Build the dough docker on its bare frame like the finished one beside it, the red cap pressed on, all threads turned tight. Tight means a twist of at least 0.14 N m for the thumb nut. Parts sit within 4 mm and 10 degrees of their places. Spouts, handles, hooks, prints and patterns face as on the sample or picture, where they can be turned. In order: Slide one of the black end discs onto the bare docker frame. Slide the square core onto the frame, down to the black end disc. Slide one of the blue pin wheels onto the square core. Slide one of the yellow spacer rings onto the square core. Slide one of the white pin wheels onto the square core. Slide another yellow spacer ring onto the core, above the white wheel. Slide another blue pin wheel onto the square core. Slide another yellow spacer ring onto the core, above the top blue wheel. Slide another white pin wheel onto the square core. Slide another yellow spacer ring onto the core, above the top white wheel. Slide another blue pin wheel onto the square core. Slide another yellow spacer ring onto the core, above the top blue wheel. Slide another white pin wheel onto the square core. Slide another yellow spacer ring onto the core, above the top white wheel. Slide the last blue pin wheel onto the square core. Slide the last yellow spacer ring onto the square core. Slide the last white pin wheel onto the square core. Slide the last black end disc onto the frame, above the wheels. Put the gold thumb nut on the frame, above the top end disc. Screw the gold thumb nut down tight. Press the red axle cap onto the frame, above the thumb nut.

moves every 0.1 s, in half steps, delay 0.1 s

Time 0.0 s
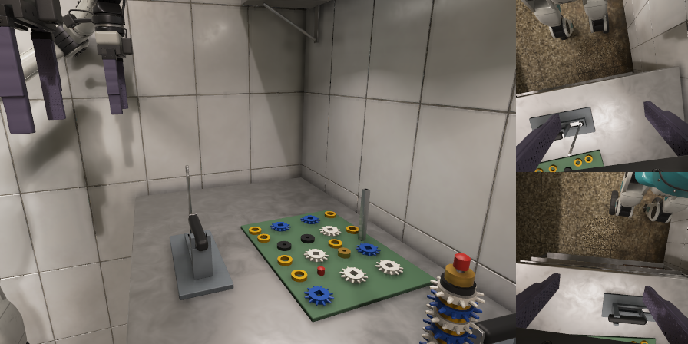C517 R424515362500600500472500596128e387464298 L414520452500600500472500596128e362473502

hold
B499500496
B496500485
B492500471
B488500457
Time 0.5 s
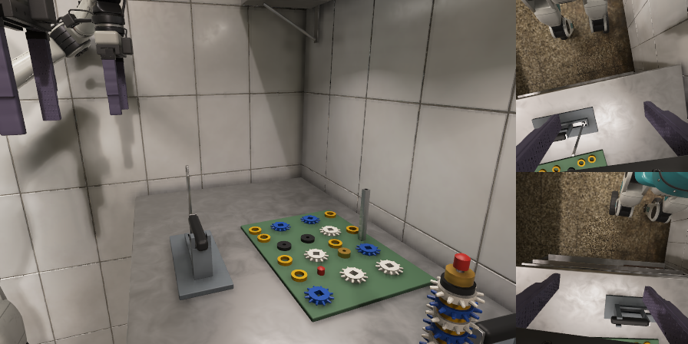C517 R422515359500600500475500597128e385464297 L415520449500600500475500597128e363473501

R497500497 L500498496 B485501445
B483501437
R499500497 B482501432
B481501429
